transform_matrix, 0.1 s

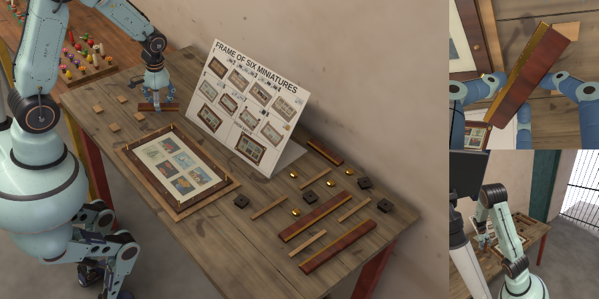R 356 -29 85, 0 0 -100, 60 80 0, 40, tips 0 -30 147, 23 14 146, -24 14 146. Base. Camera -273 -1152 1075, 46 56 -69, 78 -63 1
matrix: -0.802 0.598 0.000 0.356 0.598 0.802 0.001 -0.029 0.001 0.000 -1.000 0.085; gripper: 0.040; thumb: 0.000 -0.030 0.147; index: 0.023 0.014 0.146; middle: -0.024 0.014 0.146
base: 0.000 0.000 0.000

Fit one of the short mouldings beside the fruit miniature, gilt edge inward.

matrix: -0.944 0.329 -0.009 0.314 0.329 0.944 -0.014 -0.059 0.004 -0.017 -1.000 0.085; gripper: 0.025; thumb: 0.000 -0.023 0.145; index: 0.022 0.010 0.145; middle: -0.023 0.009 0.146
